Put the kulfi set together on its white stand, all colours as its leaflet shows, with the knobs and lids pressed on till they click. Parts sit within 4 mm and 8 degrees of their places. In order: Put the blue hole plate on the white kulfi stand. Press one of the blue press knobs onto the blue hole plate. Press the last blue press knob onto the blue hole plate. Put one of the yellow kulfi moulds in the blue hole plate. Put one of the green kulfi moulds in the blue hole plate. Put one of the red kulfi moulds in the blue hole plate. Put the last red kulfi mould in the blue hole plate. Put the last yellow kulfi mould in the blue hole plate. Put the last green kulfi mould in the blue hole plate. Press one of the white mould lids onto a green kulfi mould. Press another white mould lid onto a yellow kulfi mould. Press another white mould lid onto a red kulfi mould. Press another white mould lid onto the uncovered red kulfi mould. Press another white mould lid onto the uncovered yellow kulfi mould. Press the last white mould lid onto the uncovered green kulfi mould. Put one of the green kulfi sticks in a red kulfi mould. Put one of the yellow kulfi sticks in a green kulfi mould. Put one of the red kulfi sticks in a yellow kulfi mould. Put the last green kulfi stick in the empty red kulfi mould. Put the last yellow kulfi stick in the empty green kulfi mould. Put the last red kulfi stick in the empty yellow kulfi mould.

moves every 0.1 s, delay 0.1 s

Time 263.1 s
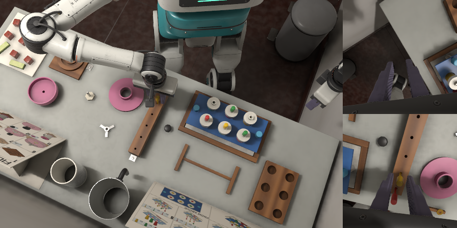C573 R489778349500600500404500528029e417693364 L614760339500600500427500431027e662700397

hold
R500500500500500500471
hold
hold
hold
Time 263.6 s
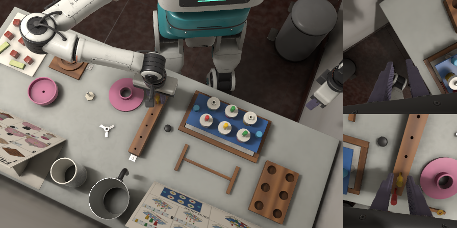C573 R489778349500600500404500528029e417693364 L614760339500600500427500431027e662700397

hold
hold
hold
hold
R501484500
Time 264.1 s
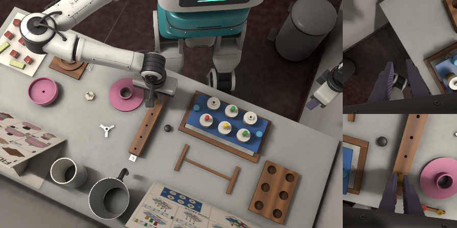C573 R489778349500600500404499528013e417693364 L614760339500600500427500431027e662700397

R502467500e497483506
R508457499e503478503
R516453498e510477498
R528458498e522475489
R539466496
